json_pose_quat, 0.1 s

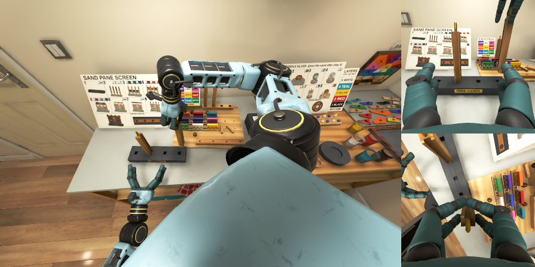R 410 -239 238, 13 5 -99, 41 -91 0, 0, tips 19 -8 127, 19 4 125, -19 18 131, -19 -18 130. L 399 -54 109, 65 -75 9, -76 -65 0, 112, tips 19 66 131, 19 -66 131, -19 -66 131, -19 66 131. Base. Head -49 55. Camera 100 -55 660, 38 -43 -82, -75 -66 0
{"right": {"position": [0.410, -0.239, 0.238], "rotation": [0.012, -0.975, -0.211, -0.068], "gripper": 0.000, "thumb": [0.019, -0.008, 0.127], "index": [0.019, 0.004, 0.125], "middle": [-0.019, 0.018, 0.131], "ring": [-0.019, -0.018, 0.130]}, "left": {"position": [0.399, -0.054, 0.109], "rotation": [0.306, 0.615, -0.282, 0.670], "gripper": 0.112, "thumb": [0.019, 0.066, 0.131], "index": [0.019, -0.066, 0.131], "middle": [-0.019, -0.066, 0.131], "ring": [-0.019, 0.066, 0.131]}, "base": [0.000, 0.000, 0.000], "head": [-0.847, 0.966]}

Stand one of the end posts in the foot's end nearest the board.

{"right": {"position": [0.404, -0.209, 0.228], "rotation": [0.022, -0.946, -0.317, -0.070], "thumb": [0.019, -0.004, 0.125], "index": [0.019, -0.003, 0.121], "middle": [-0.019, -0.006, 0.120], "ring": [-0.019, 0.006, 0.119]}}
